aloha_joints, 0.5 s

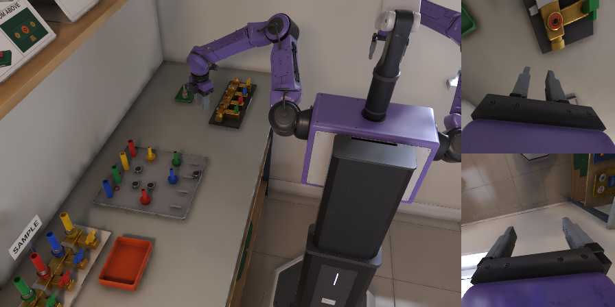R joints 135 10 54 68 106 107 -171, 544 -59 291, 0 0 -100, 0 100 0, 94. L joints 130 7 -67 103 70 -70 76, 318 607 106, 0 0 -100, -55 -84 0, 33. Torso joints 736. Base. Camera -910 156 1046, 71 19 -68, 26 -97 -1
[2.277, 0.122, -1.166, 1.790, 1.228, -1.228, 1.331, 0.35, 2.365, 0.175, 0.948, 1.192, 1.848, 1.873, -2.991, 1.00, 0.736, 0.000, 0.000, 0.000]

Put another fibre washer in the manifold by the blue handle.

[2.333, 0.345, -1.392, 1.801, 1.225, -1.237, 1.255, 0.35, 2.364, 0.176, 0.948, 1.193, 1.848, 1.872, -2.990, 1.00, 0.737, 0.000, 0.000, 0.000]
